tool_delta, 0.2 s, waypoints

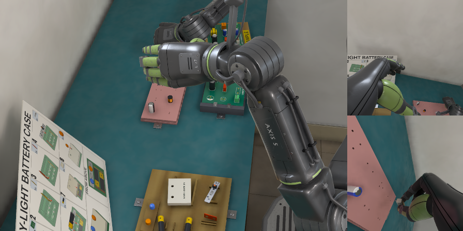R -59 960 1266, 12 75 65, -98 0 17, 0, tips 15 35 125, 17 55 126, 7 43 68, -9 40 60, -21 40 54. L -20 560 726, -6 55 83, 100 -1 8, 96, tips 15 12 123, 21 -106 124, 4 -106 125, -13 -107 122, -28 -104 102. Base. Camera 1022, -4 71 70, 100 5 0

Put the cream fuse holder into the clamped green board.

R503473478500500500500t501510497i502490497m500500498r500500498l500500499 L500500500500500500500 B500500500
